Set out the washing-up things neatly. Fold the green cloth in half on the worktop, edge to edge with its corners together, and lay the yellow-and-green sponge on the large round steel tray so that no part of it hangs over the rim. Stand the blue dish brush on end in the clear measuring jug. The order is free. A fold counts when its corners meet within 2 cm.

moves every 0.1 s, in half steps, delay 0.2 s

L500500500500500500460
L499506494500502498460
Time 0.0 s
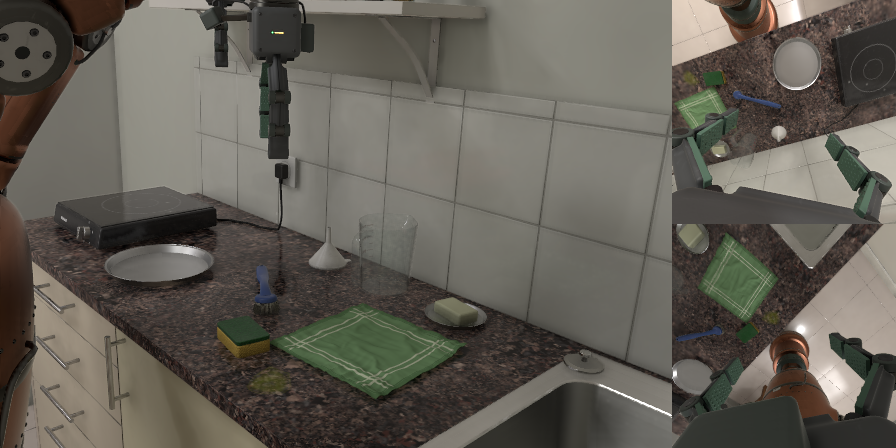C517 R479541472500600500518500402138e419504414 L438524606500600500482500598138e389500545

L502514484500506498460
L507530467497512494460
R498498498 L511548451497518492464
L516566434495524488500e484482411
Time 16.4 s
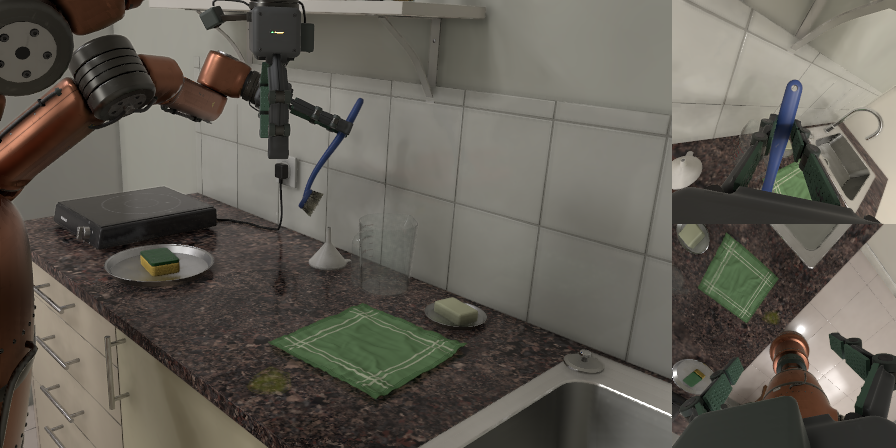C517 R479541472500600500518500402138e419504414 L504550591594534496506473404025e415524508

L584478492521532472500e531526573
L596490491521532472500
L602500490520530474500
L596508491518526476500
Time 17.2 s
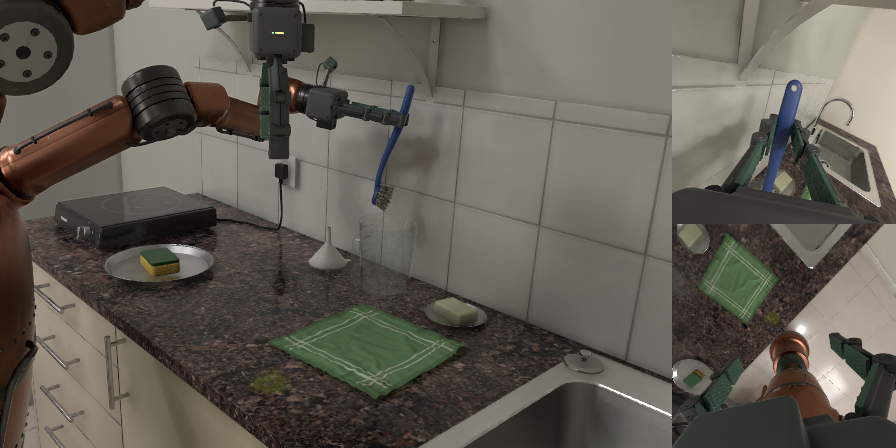C517 R479541472500600500518500402138e419504414 L533547588594512468468499405025e425537532

hold
hold
hold
L502512500500500502500
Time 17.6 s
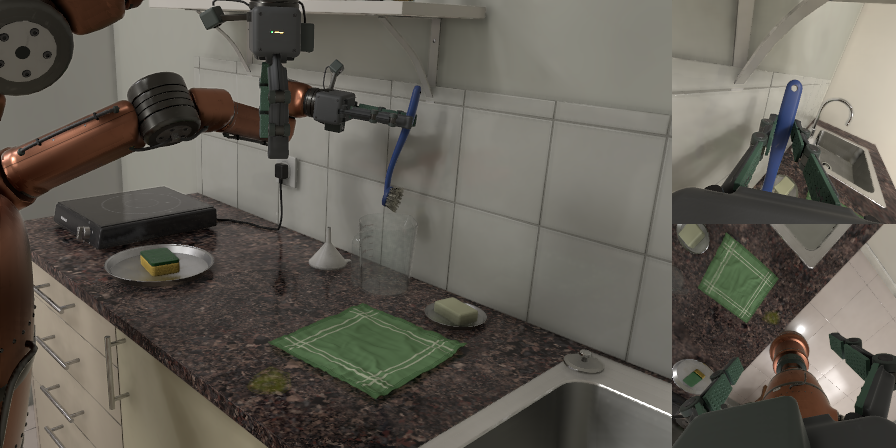C517 R479541472500600500518500402138e419504414 L535547588594510467467500406025e426538533

L506528497502500504500
L510554495503500508500e508516499
L515574493503500510500
L518592494503500512500e522550494
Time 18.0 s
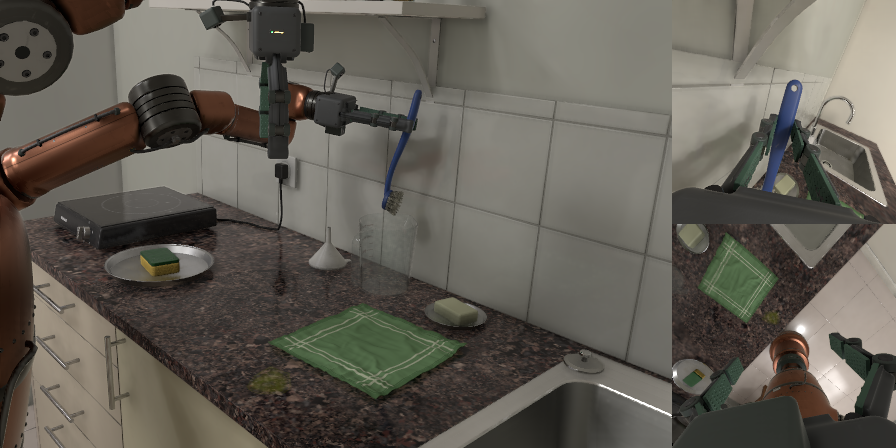C517 R479541472500600500518500402138e419504414 L536551588594512467467500406025e427540533

L519600492503500512500e527566489
L519604492505500514500
L519604490505500512500
L517596490505500512500
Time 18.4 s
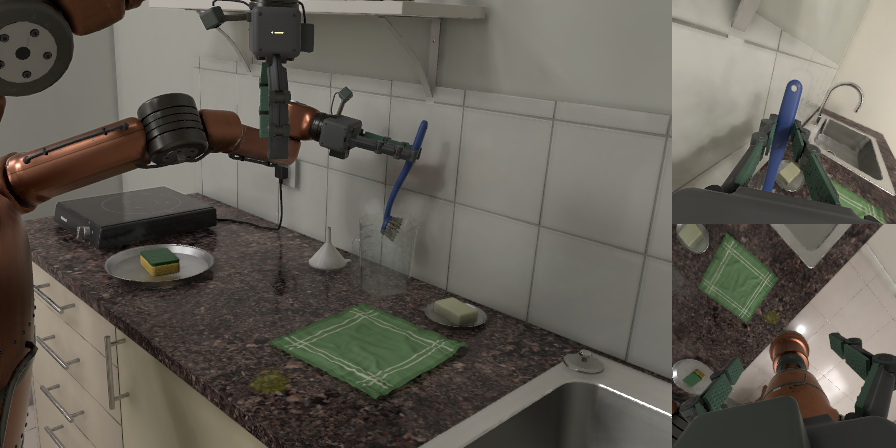C517 R479541472500600500518500402138e419504414 L539568587593520468467500406025e431550532

L515586493503500510500
L514570495503500510500
L510556497503500508500
L506544497503500506500
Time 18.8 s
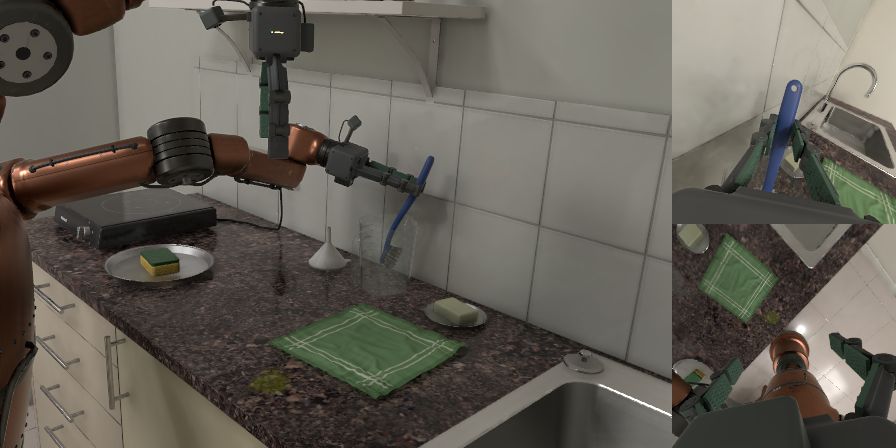C517 R479541472500600500518500402138e419504414 L542584585591526468467500406025e433558532

L504534498502500504531
L502522498
hold
L500502500
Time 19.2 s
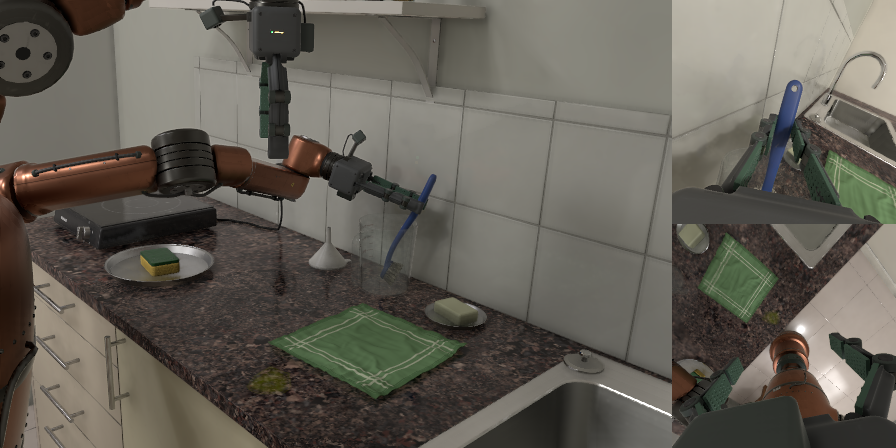C517 R479541472500600500518500402138e419504414 L543590585590529468467500406032e434561532

hold
hold
hold
hold
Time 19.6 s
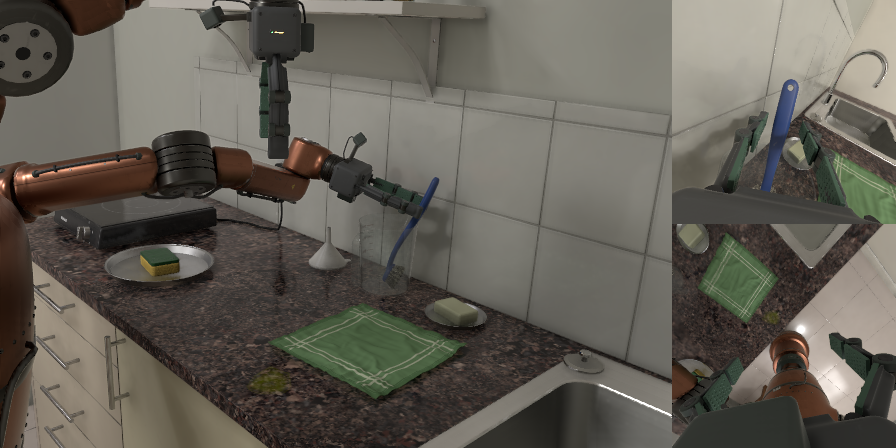C517 R479541472500600500518500402138e419504414 L543591585590529468467500406056e434562532

R506508501502502500460 L488494503
R513518507504506500460 L475488508
R523532512506512499460e527520491 L453478514e493472493
R532544515508516501460e539530488 L434468520
R544556520510520501460e547540488 L414458528
